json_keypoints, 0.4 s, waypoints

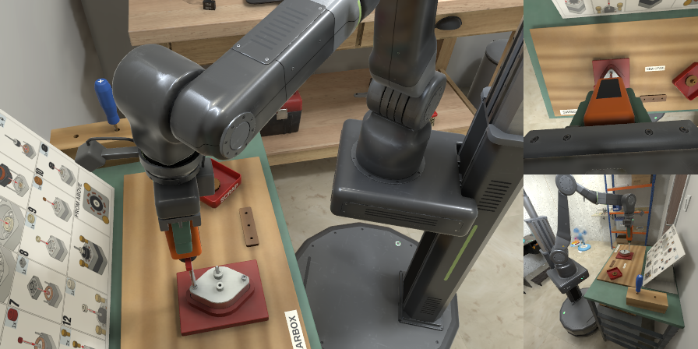R 361 450 1071, 4 2 -100, 42 -91 0, 42. Base. Camera 178 780 1564, 15 -67 -73, -98 -22 0
{"arm": {"points": [356.0, 447.6, 1190.8, 348.4, 478.2, 1070.9, 374.4, 422.0, 1070.9]}, "base": [0.0, 0.0, 0.000]}

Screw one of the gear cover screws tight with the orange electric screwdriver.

{"arm": {"points": [356.1, 447.5, 1181.1, 350.6, 473.2, 1061.2, 372.3, 426.3, 1061.3]}}
